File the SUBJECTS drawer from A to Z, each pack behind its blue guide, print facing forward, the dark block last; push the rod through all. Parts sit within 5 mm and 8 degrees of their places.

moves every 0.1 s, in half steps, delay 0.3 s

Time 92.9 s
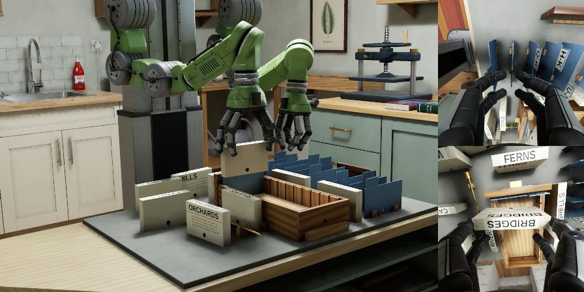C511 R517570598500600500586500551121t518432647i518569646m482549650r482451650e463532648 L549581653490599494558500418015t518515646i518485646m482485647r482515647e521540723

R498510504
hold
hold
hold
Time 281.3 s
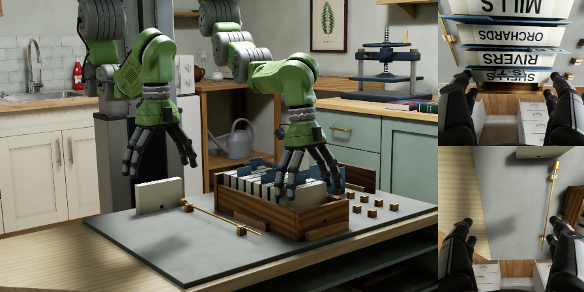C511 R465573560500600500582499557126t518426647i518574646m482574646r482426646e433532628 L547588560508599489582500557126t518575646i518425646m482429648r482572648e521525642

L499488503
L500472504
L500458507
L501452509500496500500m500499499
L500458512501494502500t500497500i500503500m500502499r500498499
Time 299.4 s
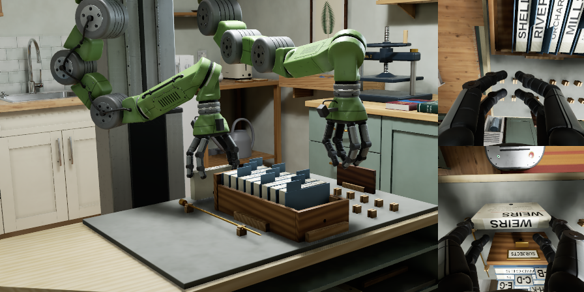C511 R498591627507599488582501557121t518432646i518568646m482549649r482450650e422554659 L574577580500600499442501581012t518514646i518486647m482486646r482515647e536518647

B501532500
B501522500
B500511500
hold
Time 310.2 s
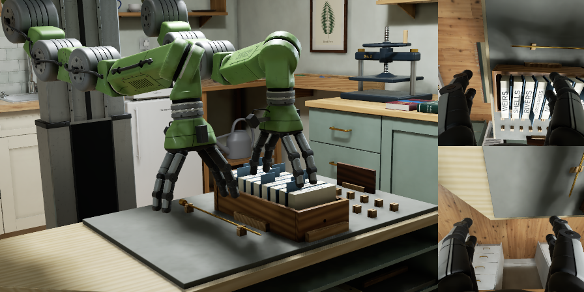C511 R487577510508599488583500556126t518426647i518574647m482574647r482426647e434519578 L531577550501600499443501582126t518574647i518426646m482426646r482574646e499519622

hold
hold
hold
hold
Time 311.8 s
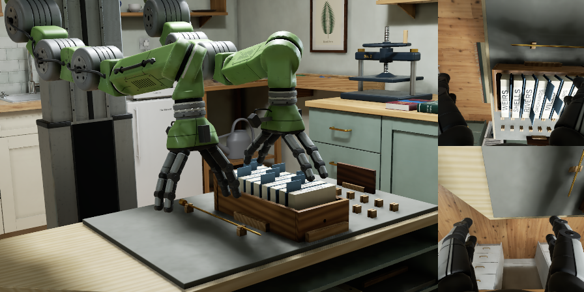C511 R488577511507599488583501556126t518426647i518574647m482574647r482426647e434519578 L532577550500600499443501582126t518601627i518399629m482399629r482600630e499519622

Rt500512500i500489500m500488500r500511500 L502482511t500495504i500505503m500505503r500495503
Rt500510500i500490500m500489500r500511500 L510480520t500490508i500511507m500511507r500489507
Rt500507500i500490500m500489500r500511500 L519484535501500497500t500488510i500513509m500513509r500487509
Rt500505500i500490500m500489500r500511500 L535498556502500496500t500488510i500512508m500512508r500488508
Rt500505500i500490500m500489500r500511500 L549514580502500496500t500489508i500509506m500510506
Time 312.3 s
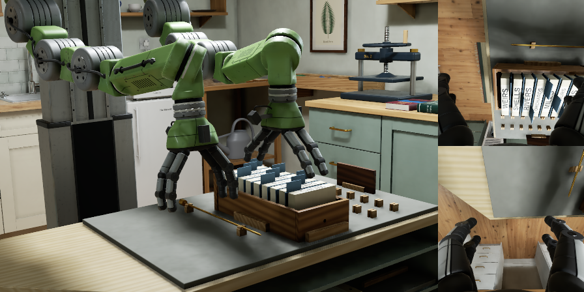C511 R488577510507599488583501556113t518435647i518564647m482564647r482435647e434519578 L532575551500600499443501582126t518600628i518400630m482400630r482599631e499519622

Rt500506500i500491500m500496500r500509500 L567520602504500495500t500495503i500507504m500507504r500494504
Rt500507500i500497500m500496500r500504500 L580524622506500494500t500499500i500503501m500502501r500498501
Rt500508500i500496500m500497500r500503500 L590526635505500492500t500498501i500507503m500506503r500493503
Rt500499500i500496500m500494500r500505500 L594530642506500491500i500502501m500502501r500498501
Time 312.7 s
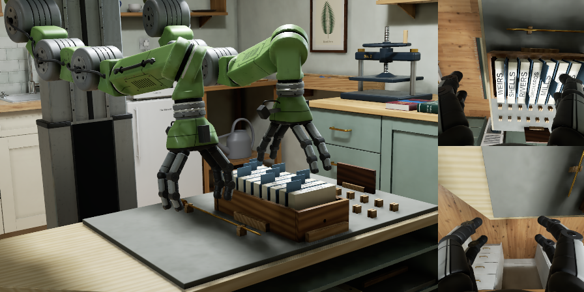C511 R488577511507599488583501556093t518444647i518553647m482551647r482449647e434519578 L539574561503600500443502582126t518585640i518414640m482414640r482585640e501525629

Rt500498500i500500499m500500499r500500499 L596530645506500491500t500499500i500502501m500503501r500496502
Rt500503500i500499500m500499500r500500499e492500491 L596530645506500491500t500501500i500497499m500498500r500502500e517520562
Ri500495500m500495500r500504500 L599530646506500491500t500500501i500499500m500500501r500499500
Rt500502500i500499500m500499500r500499500 L597528642506500491500t500495503i500506503m500506503r500493503
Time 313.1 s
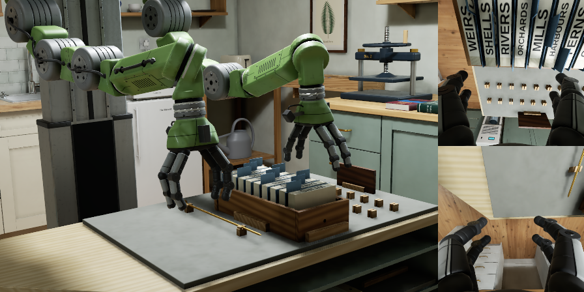C511 R488577511507599488583501556080t518451647i518547647m482547647r482454647e434519578 L558579589508600503443503582126t518582642i518420643m482420642r482580643e505535645

Rt500501500m500501500r500499500 L590528635506498491500t500499500i500500501m500501500r500501499
L581526619507498493500i500499500m500499499r500503499
L568522599506500494500t500502499
Ri500501500 L553516575504500495500
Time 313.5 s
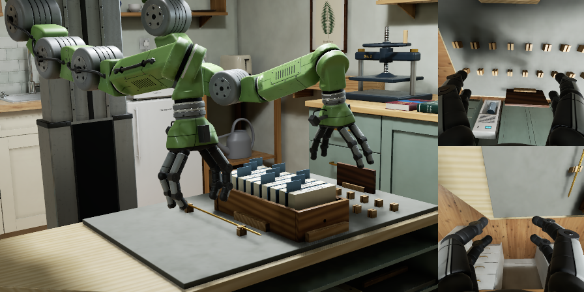C511 R488577511507599488583501556075t518453647i518544647m482543647r482456647e434519578 L579585620514599506443503582126t518581643i518420643m482420643r482578644e510540660

L536510551502500496500
L521508530501500497500
L509506515501500497500
hold
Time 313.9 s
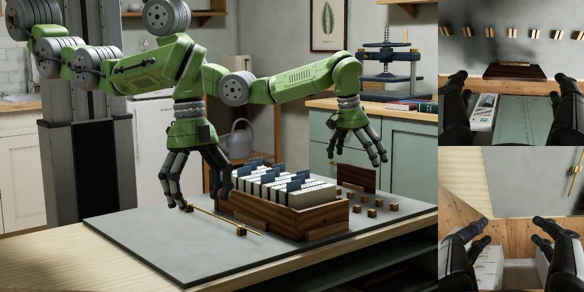C511 R488577511507599488583501556076t518454647i518545647m482546647r482454646e434519578 L594589641518598510443502582126t518581642i518419643m482420643r482581643e515542668

L502502503
hold
hold
hold
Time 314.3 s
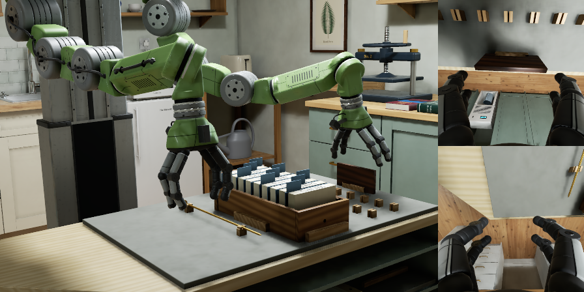C511 R488577511507599488583501556076t518454647i518546647m482546647r482454646e433519578 L596590645519598510443503582126t518581642i518419643m482420643r482581643e516542670

hold
L503502501
L504504500
R502500503
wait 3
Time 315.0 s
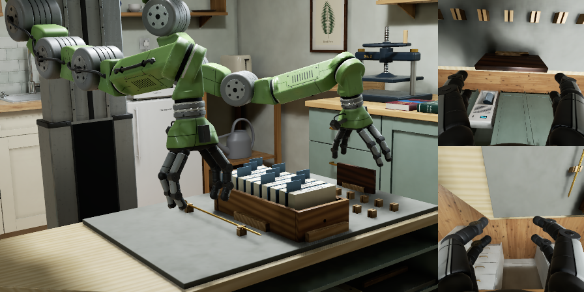C511 R488577511507599488583501556076t518454647i518546647m482546647r482454646e434519578 L597590645519598510443503582126t518581642i518419643m482420643r482581643e516542669

R498500504500498500500t500504500i500496500m500496500r500505500 L500502500
R499500506500494500500t500510500i500490500m500490500r500510500 L500506500
R501500506498486501500t500511500i500488500m500488500r500512500 L500514500
R504498510497474502500t500511500i500488500m500488500r500512500 L500524500
R507498515496458505500t500512500i500488500m500488500r500512500 L501530502498502501500
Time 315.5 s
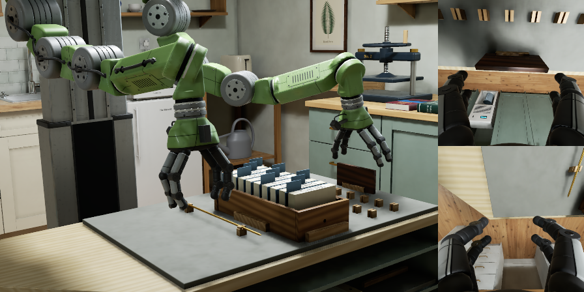C511 R488577511507599488583501556075t518454647i518545647m482545647r482455646e434519577 L597590645519598510443503582126t518581642i518419643m482420643r482581643e516542669

R507498519494442506500t500513500i500488500m500488500r500512500 L501532502t500496502i500504502m500501501r500497502
R510498524493424504500t500513500i500488500m500488500r500512500 L501524502500500500500t500491504i500510504m500506504r500491504
R512498528491410505500t500512500i500487500m500488500r500512500 L501512502t500488504i500513504m500510504r500487504
R512496528489400505500t500504499i500495499m500495499r500504499 Li500511502m500512503r500488502
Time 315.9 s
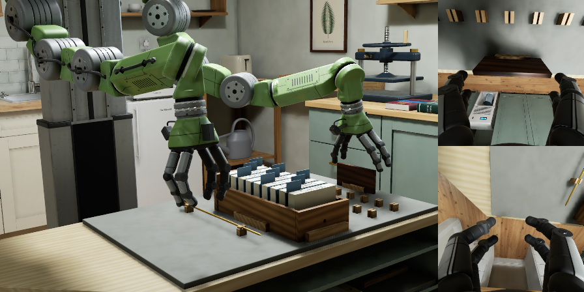C511 R489577512508599488570503571047t518469647i518531647m482531647r482469646e434520579 L596594644519598510443503582126t518581642i518419643m482420643r482581643e516543669

R512496530487394501500t500507497i500490497m500490497r500509497 Lt500505498i500502501m500511501r500494500
R512498530487392498500t500502500i500497500m500496500r500503500 Lm500505500r500495500
R513498529488390496500t500503500i500496500m500497500r500503500 Lm500505500r500496500
R514498527490390495500t500505499i500494498m500494498r500505499 Lt500495503i500510503m500504502r500495502
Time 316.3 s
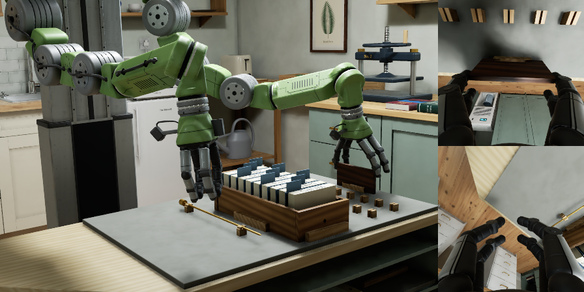C511 R491576517512598488513511599019t518483647i518518647m482518647r482482646e432522582 L596597644519598510443503582126t518574645i518426645m482429646r482569647e515544669

R512498528490392492500t500499500i500501500m500500501r500499500 Lt500490504i500516503m500510502r500490502
R514496527494396490500t500498501i500502501r500499501 Li500515503m500509502r500491502
R513498525495400489500
R511496521495412489500 L502500503r500497501
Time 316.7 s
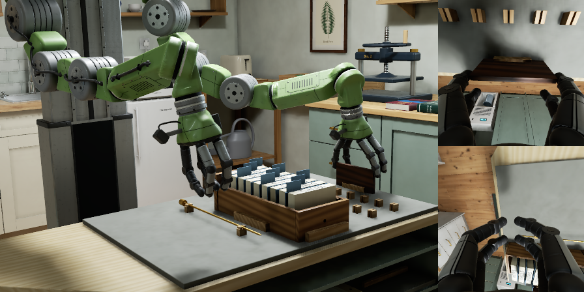C511 R494576523523597494438520576009t518487646i518512646m482513645r482486645e429525584 L596597645519598510443503582126t518579644i518428646m482436647r482563647e515544669

R509498518498426492500m500501500 L501492502
R507498515500444493500 L499472498500502500500
R506498513501460494500e502486477 L496452490498506501500
R501500509501476497500e499502484 L490438473497514499500e492476484
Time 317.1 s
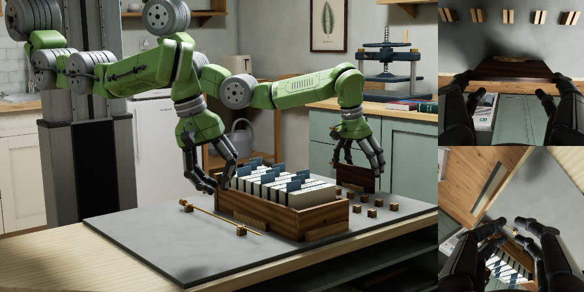C511 R497575528530595510405528514013t518485647i518514646m482514647r482485646e429521581 L596596645519598510443502582126t518578644i518429646m482445649r482555649e515544669

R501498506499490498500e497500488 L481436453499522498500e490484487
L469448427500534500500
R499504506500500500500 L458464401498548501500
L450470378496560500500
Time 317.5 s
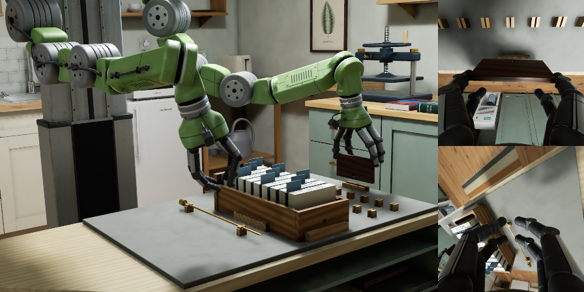C511 R498574530528594520407532484013t518485647i518514646m482514647r482485646e432518578 L595587641520598508448503585126t518578644i518429646m482445649r482554649e515541668

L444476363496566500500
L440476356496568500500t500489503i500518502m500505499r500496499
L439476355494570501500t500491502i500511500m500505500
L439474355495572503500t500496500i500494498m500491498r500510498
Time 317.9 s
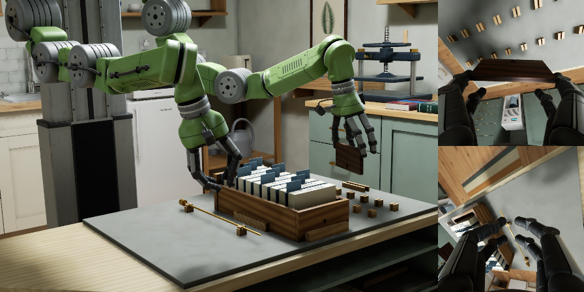C511 R498574530529594520407532482013t518485647i518514646m482515647r482485646e432518578 L586577620522598500480505598126t518576645i518431646m482445649r482554649e512539661

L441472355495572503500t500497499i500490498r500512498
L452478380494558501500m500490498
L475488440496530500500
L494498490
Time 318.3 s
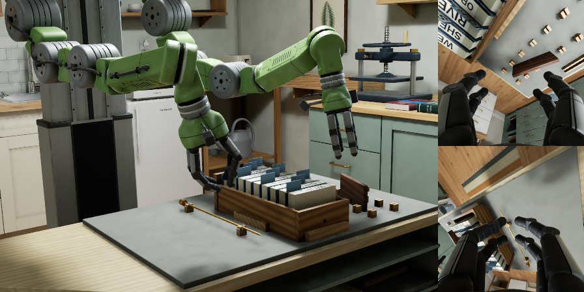C511 R498574530529594520407532483013t518485647i518514646m482515647r482485646e432518578 L573572588517598487531507595101t518564648i518447648m482447648r482553648e510533648

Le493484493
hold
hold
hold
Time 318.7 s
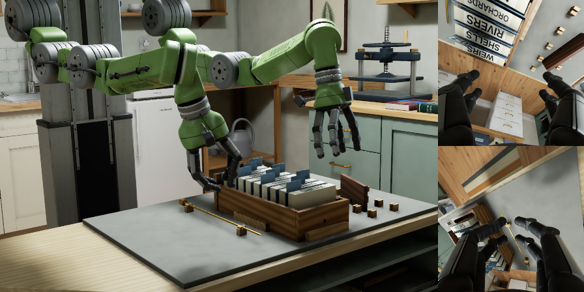C511 R498575530529594520407532483013t518485647i518514646m482515647r482485646e432518578 L566568571512597481556509583109t518563647i518438647m482437647r482562647e510527641

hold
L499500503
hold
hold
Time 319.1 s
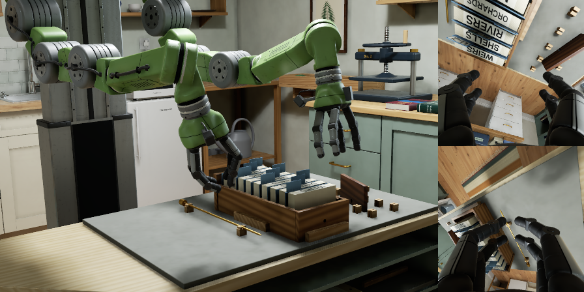C511 R498574530529594520407532483013t518485647i518514646m482515647r482485646e432518578 L566568572512597481555509583109t518563647i518438647m482437647r482562647e510526641

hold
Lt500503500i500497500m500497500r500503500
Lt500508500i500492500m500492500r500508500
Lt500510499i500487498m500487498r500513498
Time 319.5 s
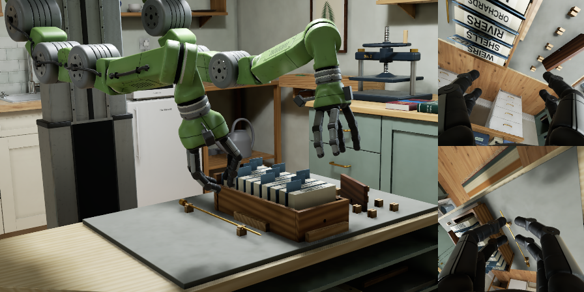C511 R498574530529594520407532483013t518485647i518514646m482515647r482485646e432518578 L566568572512597481555509583109t518563647i518438647m482437647r482562647e509526641

Lt500513496i500485496m500485496r500515496
Lt500510496
Lt500508497
Lm500498499
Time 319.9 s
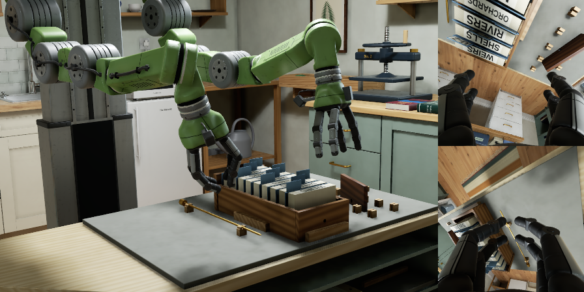C511 R498574530529594520407532483013t518485647i518514646m482515647r482485646e432518578 L566568572512597481555509583126t518572646i518427646m482427646r482573646e509526641

Lt500501500
hold
Lt500499500
hold
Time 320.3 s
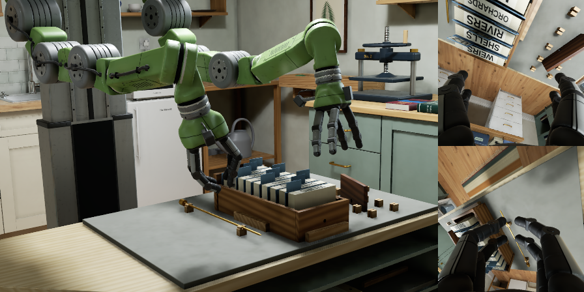C511 R498574530529594520407532483013t518485647i518514646m482515647r482485646e432518578 L566568572512597481555509583126t518582643i518419643m482419643r482581643e509526641

L503502505
L504506510500496500500
L511514521500486500500
L521524538502476499500
L535536556503464498500
L541546571503454498500
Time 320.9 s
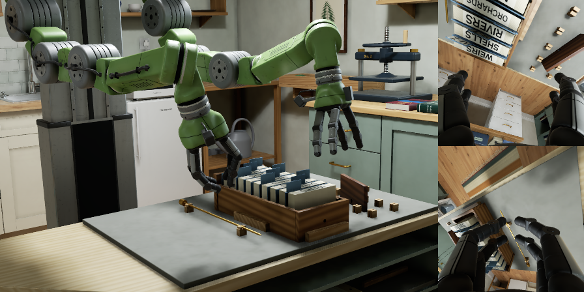C511 R498574530529594520407532483013t518485647i518514646m482515647r482485646e432518578 L566569572513597481554509584126t518581643i518419643m482419643r482581643e509527641

R500500504 L547550579504448500500
L550552582504446500500
L549552580504446500500
L544550576504450500500
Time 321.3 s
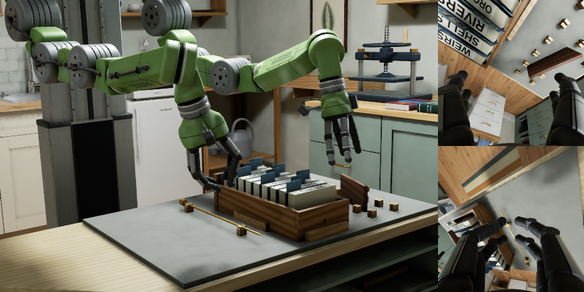C511 R498574530529594520407532483013t518485647i518514646m482515647r482485646e432518578 L573576583518597487531507595126t518581643i518419643m482419643r482581643e510532646

L537538560504460500500
L525528541502472499500
L515516524502484499500
L505508511
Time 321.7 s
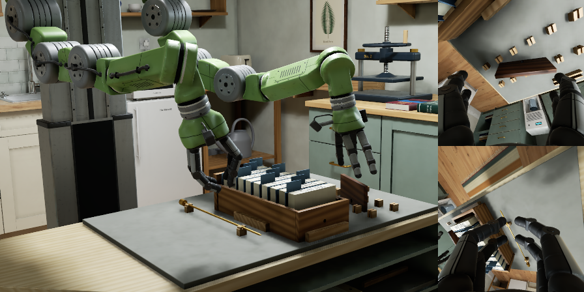C511 R498574530529594520407532483013t518485647i518514646m482515647r482485646e432518578 L583586600521598498492504600126t518581643i518419643m482419643r482581643e513537651

hold
hold
hold
hold
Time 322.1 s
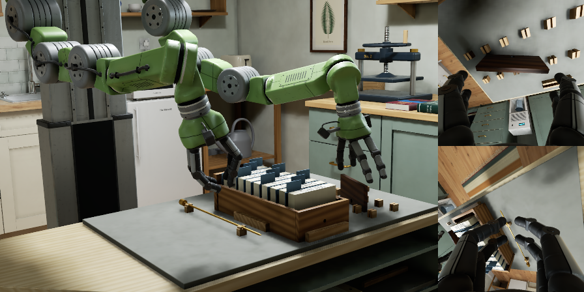C511 R498574530529594520407532483013t518485647i518514646m482515647r482485646e432518578 L587590606521598502478503597126t518581643i518419643m482419643r482581643e514538653

hold
L501502502
L501504502
L501512502
L501522502
L501530502
L501530502t500497502i500504502m500503502r500496502
L501520502499498498500t500492504i500509504m500509504r500491504
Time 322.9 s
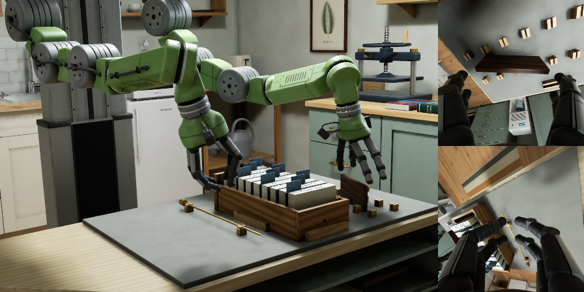C511 R498574530529594520407532483013t518485647i518514646m482515647r482485646e432518578 L587591606521598502478502598126t518581643i518419643m482419643r482581643e514538653

L499510503t500488504i500513504m500513504r500487504
L501504502t500490502i500511502m500512502r500489502
Lt500504498i500497499
L501502502m500505500r500496500
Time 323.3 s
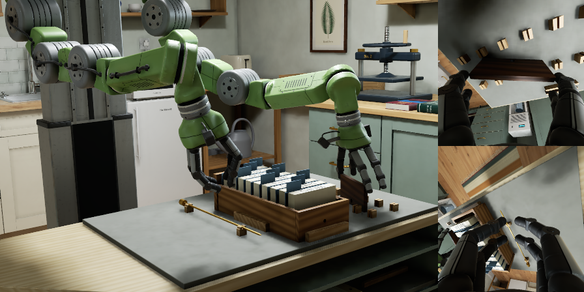C511 R498574530529594520407532483013t518485647i518514646m482515647r482485646e432518578 L587597606521598502477503597126t518576645i518424645m482424645r482575645e514540653

Lt500502500i500507502m500502500r500499500
Lt500494503i500517504m500508502r500492502
Lt500490504i500521504m500512502r500488502
Lt500489504i500515503m500511502
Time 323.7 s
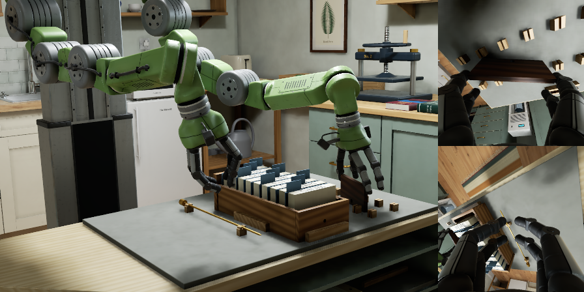C511 R498574530529594520407532483013t518485647i518514646m482515647r482485646e432518578 L587597606522598502477503597126t518577644i518423644m482434647r482566647e514540653

Lt500490504r500493501
hold
Li500515504
L501498502
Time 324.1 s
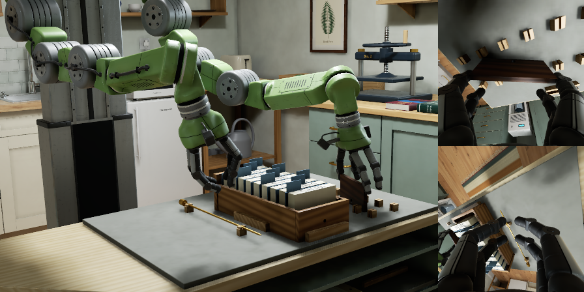C511 R498574530529594520407532483013t518485647i518514646m482515647r482485646e432518578 L587597606522598502477503597126t518577644i518429645m482445648r482556649e514540653

L501494502
L502492503
L502494503
hold
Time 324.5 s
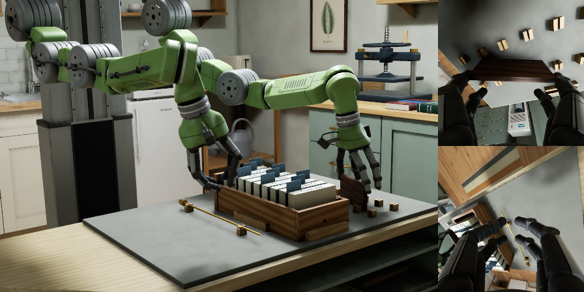C511 R498574530529594520407532483013t518485647i518514646m482515647r482485646e432518578 L587596606521598503477502597126t518578645i518428645m482447649r482553649e514539653

L499500503
hold
hold
hold
L501498502
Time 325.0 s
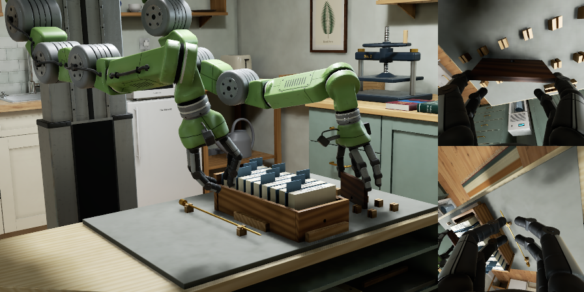C511 R498574530529594520407532483013t518485647i518514646m482515647r482485646e432518578 L587595606522598502477503597126t518578645i518428645m482447649r482553649e514539653

L501494502
L501482502500502500500
L500468500
L496454493500504500500
L492448486500510500500
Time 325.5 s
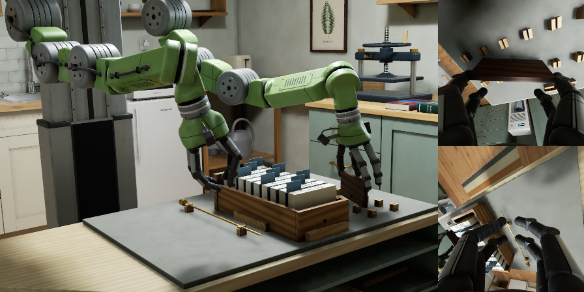C511 R498574530529594520407532483013t518485647i518514646m482515647r482485646e432518578 L587594606522598502477503597126t518578645i518428645m482447649r482553649e514539653

L483442473498520501500
L478440460498526501500
L471444445498534501500
L464452433497542502500
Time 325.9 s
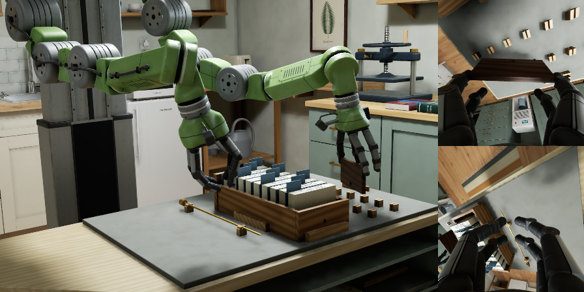C511 R498574530529594520407532483013t518485647i518514646m482515647r482485646e432518578 L586583603522598501483503599126t518578645i518428645m482447649r482553649e514536652

L459466426497548502500
L458476420496550500500
L455490420496550500500
L457494419497550502500
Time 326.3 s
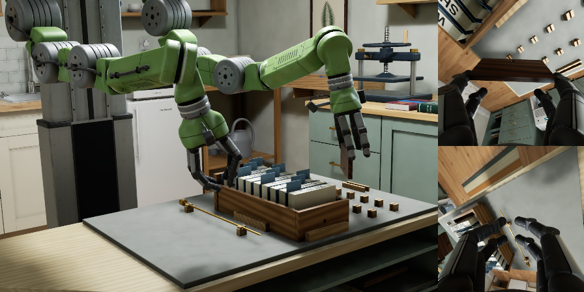C511 R498574530529594520407532483013t518485647i518514646m482515647r482485646e432518578 L578572590520598493511505599126t518578645i518428645m482447649r482553649e513531647

L458496420497550502500
L458496420497550502500
L459498426497548502500
L464496433497544502500
